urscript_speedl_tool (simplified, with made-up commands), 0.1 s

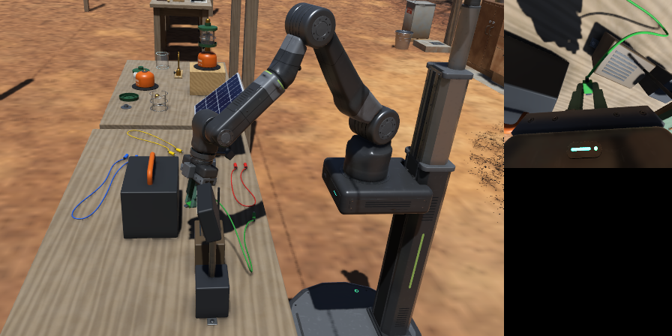R -128 709 1182, -19 97 -15, 62 0 -78, 17. Base. Camera 864, 3 45 89, 100 -6 0

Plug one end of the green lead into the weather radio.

speedl(in_tool([-0.127, 0.007, 0.060, -0.41, -0.08, -1.53]), a=5)
rq_move(235)
set_base([0.000, 0.000, 0.00])
